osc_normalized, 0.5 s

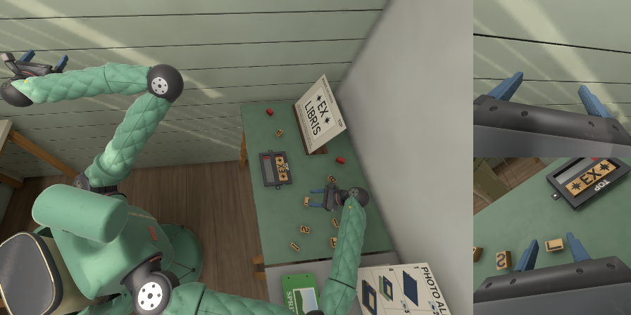R 807 -367 931, -34 56 -75, 85 53 1, 56. L 240 669 1346, 67 74 -7, 73 -67 -10, 110. Base. Camera 298 -349 1947, 32 33 -89, 76 -65 4

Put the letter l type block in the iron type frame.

[-0.003, -0.009, -0.039, -0.004, -0.002, 0.009, -0.01, 0.000, 0.001, -0.001, 0.000, 0.000, 0.000, -1.00, 0.000, 0.000, 0.000]
